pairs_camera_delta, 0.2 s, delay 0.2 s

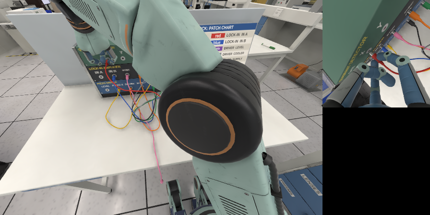R -219 -184 427, -12 22 97, 21 96 -19, 16, tips 0 28 101, 11 3 144, -9 0 143. Base. Head -9 49. Camera 1276, 0 -66 -75

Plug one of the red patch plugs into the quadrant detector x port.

position x=-1 y=-10 z=+7 rotation rx=+0.1 ry=+0.0 rz=+0.1 grip=-14 thumb thumb_x=+0 thumb_y=+0 thumb_z=+0 index index_x=-16 index_y=-5 index_z=-9 middle middle_x=+18 middle_y=-4 middle_z=-11 | base forward=+0 left=+0 turn_left=+0.0 | head pan=-0.2 tilt=+0.0
